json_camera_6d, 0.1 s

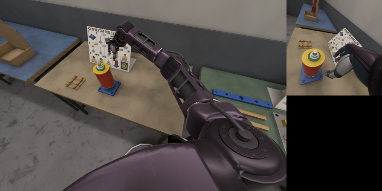R -185 -236 603, -29 61 73, -52 -74 42, 33, tips 13 8 104, 13 70 105, 6 37 62, -9 34 56, -18 33 49. Base. Camera 693, 0 -52 -85
{"arm": {"position": [-0.185, -0.236, 0.603], "rotation": [-0.803, 0.260, -0.537, -0.521, -0.744, 0.418], "gripper": 0.033, "thumb": [0.013, 0.008, 0.104], "index": [0.013, 0.070, 0.105], "middle": [0.006, 0.037, 0.062], "ring": [-0.009, 0.034, 0.056], "little": [-0.018, 0.033, 0.049]}, "base": [0.000, 0.000, 0.000]}

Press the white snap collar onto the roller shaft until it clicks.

{"arm": {"position": [-0.158, -0.234, 0.593], "rotation": [-0.802, 0.260, -0.539, -0.524, -0.739, 0.423], "gripper": 0.033, "thumb": [0.013, 0.008, 0.104], "index": [0.013, 0.070, 0.105], "middle": [0.006, 0.037, 0.062], "ring": [-0.009, 0.034, 0.056], "little": [-0.018, 0.033, 0.049]}, "base": [0.000, 0.000, 0.000]}
